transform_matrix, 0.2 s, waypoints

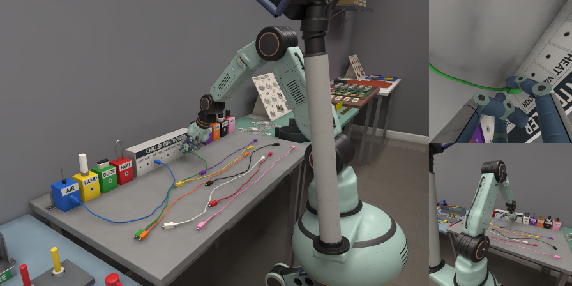R 544 -39 860, 47 0 -88, 88 0 47, 29, tips 0 28 102, 17 9 146, -17 10 146. Base. Camera -253 933 1354, 53 -77 -34, -82 -57 1
matrix: -0.001 0.881 0.473 0.544 1.000 -0.001 0.004 -0.039 0.004 0.473 -0.881 0.860; gripper: 0.029; thumb: 0.000 0.028 0.102; index: 0.017 0.009 0.146; middle: -0.017 0.010 0.146
base: 0.000 0.000 0.000

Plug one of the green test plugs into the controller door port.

matrix: 0.002 0.879 0.477 0.544 1.000 -0.004 0.003 -0.039 0.005 0.477 -0.879 0.860; index: 0.016 0.009 0.146; middle: -0.017 0.009 0.146
